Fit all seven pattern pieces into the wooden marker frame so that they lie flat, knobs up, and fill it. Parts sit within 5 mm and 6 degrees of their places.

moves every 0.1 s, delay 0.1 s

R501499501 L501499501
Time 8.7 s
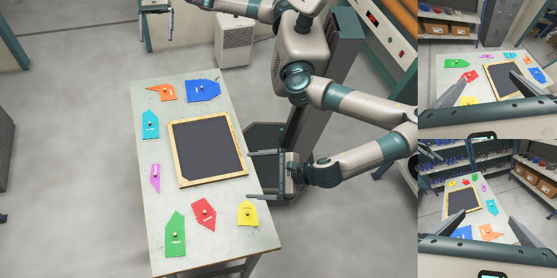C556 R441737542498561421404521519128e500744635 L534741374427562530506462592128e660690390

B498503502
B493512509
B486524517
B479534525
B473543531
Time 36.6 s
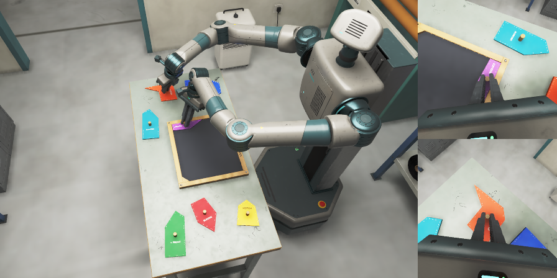C556 R445806530473593525568500573013e517752578 L472803473473593474430500572013e530740415

hold
hold
L501500499500500500531
hold
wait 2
L501493500
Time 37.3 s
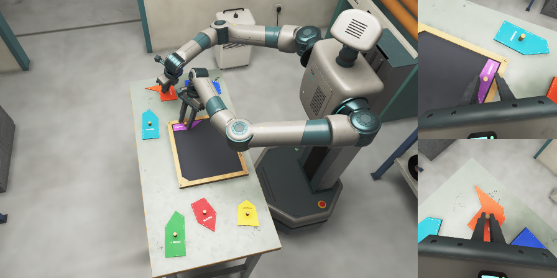C556 R445806530473593525568500573013e517752578 L472803473474593474430500572044e530740415

L501483500
R502494500 L503471493501503500500
R502485500 L505462481501507500500
R502471496500497500500 L508464465500513500500
R503456489501493500500 L511475452500518500500
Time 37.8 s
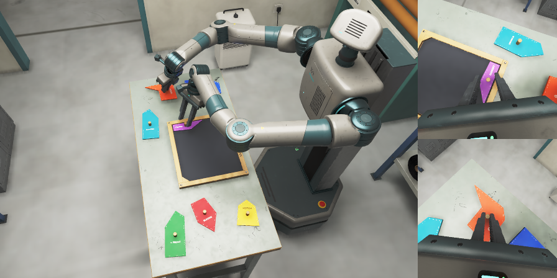C556 R445804530473593525568501573013e517751578 L473795470472593475433500575044e530736412

R505454481501487500500 L512487443500521500500
R508463474500482500500 L513495440500523500500
R509477470500478500500 L514498439500524500500
R510488468500476500500 L514499440500524499500
R510494467500475500500 L515499439500524499500
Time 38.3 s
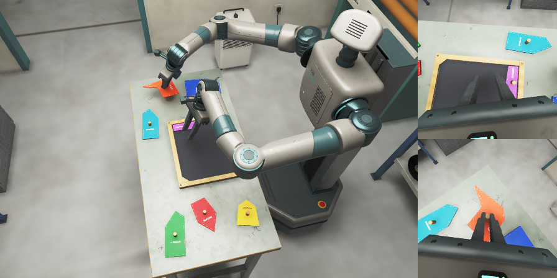C556 R447790522468593519551500586013e516745578 L477790447466593485459500591044e534733383

R510497466500475500500 L515499439500524499500
R510498465500475500500 L515499439500524500500
R510499465500475500500 L514499439500524500500
R510499465500475500500 L514499439500524500500
R511499465499475500500 L515499439500523500500
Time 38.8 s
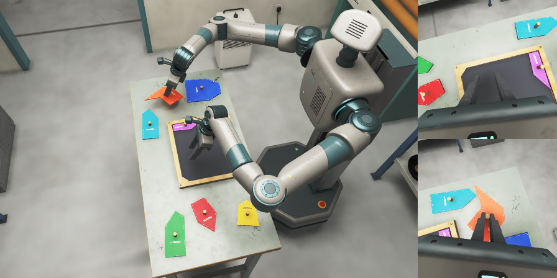C556 R450789508464593507518500598013e515745576 L483790423463593497492500600044e548734354

R511498465499475500500 L515499439500523500500e548500447
R511498465499475500500 L515499440500524500500e549497451
R511498465500475501500e496500491 L515499440499524500500
R511499466500475501500e496499491 L515499439499524500500
R512498466500475500500 L515499439500524500500
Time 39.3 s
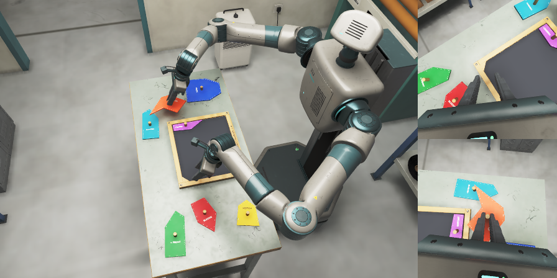C556 R454789494463593494483500599013e514745574 L488791399465593509525500597044e568734332

R512499466499475500500 L516500439500524500500
R512499466499475500500 L516501439500524500500
R512499467499475500500 L516502440499524500500
R512499467500475500500 L514507447499521500500
R512498467500475500500 L511515459499517500500
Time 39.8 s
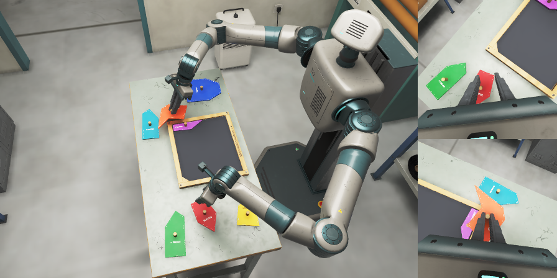C556 R459789480468593481450500587013e512745570 L494791374470593520555500583044e587734319

R512498467500475500500 L508520473500511500500
R512499467499475500500 L504518486
R513499467499475500500 L502512494
R513499468499476500500 L502506499499501500500
R514498468500476501500
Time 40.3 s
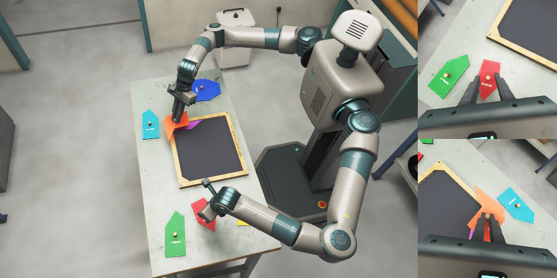C556 R463789466476593471423500564013e510745564 L496798365473593524565500576044e594737316

R513498468500475501500
R513498468500475500500
R513499468499475500500
R513499469499475500500
R514499469499475500500
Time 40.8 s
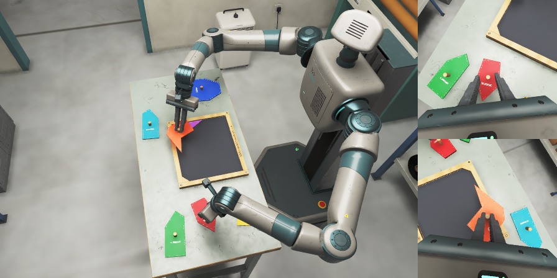C556 R468789453488593465406500534013e508745555 L497798365473593523566500575044e594737316

R514498469500475500500
R513498469500475501500
R513498469500475501500
R514499469499475501500
R513499470499476500500
